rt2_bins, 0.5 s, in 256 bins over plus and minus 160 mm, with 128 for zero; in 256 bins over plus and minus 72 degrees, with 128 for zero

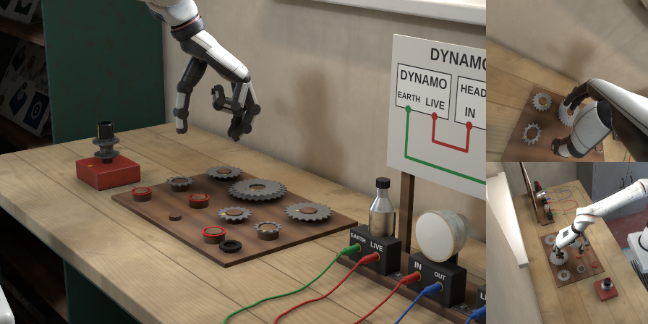R 625 109 146, -20 -1 -98, 97 -12 -20, 87, tips 21 12 177, 33 120 178, 9 120 178, -14 57 94, -30 56 84. Camera 16 -1311 581, 41 86 -31, 90 -43 -1

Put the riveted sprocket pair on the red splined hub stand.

0 177 80 94 129 112 138 93 128 128 128 128 128 128 128 128 128 128 128 128 128 128 128
